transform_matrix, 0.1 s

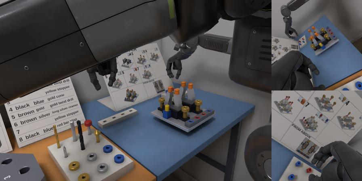R 648 -209 119, -1 1 -100, 98 19 0, 21, tips 15 29 124, 24 65 125, 7 65 125, -10 40 66, -22 39 60. L 361 264 251, 0 1 -100, -26 96 1, 14, tips 15 -26 124, 15 -67 126, 6 -43 74, -10 -40 66, -21 -39 59. Base. Camera -147 421 425, 84 -42 -36, -46 -89 -4
right matrix: -0.185 0.983 -0.005 0.648 0.983 0.185 0.007 -0.209 0.007 -0.004 -1.000 0.119; gripper: 0.021; thumb: 0.015 0.029 0.124; index: 0.024 0.065 0.125; middle: 0.007 0.065 0.125; ring: -0.010 0.040 0.066; little: -0.022 0.039 0.060
left matrix: -0.965 -0.264 0.001 0.361 -0.264 0.965 0.006 0.264 -0.002 0.006 -1.000 0.251; gripper: 0.014; thumb: 0.015 -0.026 0.124; index: 0.015 -0.067 0.126; middle: 0.006 -0.043 0.074; ring: -0.010 -0.040 0.066; little: -0.021 -0.039 0.059
base: 0.000 0.000 0.000

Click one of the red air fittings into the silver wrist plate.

right matrix: -0.061 0.998 0.000 0.673 0.998 0.061 0.001 -0.219 0.001 0.000 -1.000 0.081; little: -0.021 0.039 0.060
left matrix: -0.965 -0.264 0.001 0.361 -0.264 0.965 0.004 0.264 -0.002 0.004 -1.000 0.251; index: 0.014 -0.066 0.126
